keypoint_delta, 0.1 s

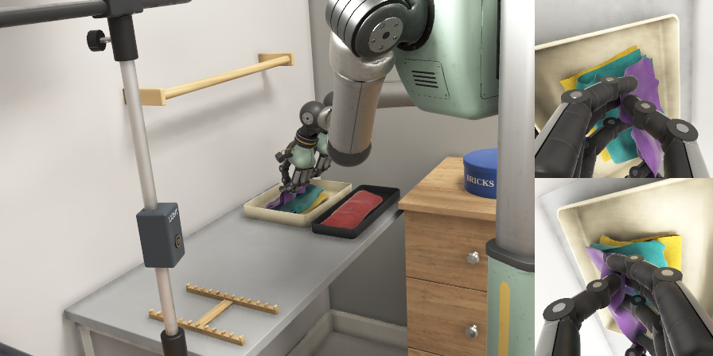R 81 541 1700, -36 90 23, 67 42 -61, 0, tips 0 -12 143, 23 -7 143, 0 6 148, -23 -5 144. L 10 545 1593, -35 91 23, -56 -40 73, 0, tips 0 8 144, 23 4 143, 0 -9 149, -23 7 143. Base. Camera 1393, -3 31 95, 100 9 0

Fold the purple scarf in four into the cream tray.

R504509497509507493503502498t500510496i500500499m500490495r500497498 L504510498506503495506502495t500488494i500499500m500513495r500501500
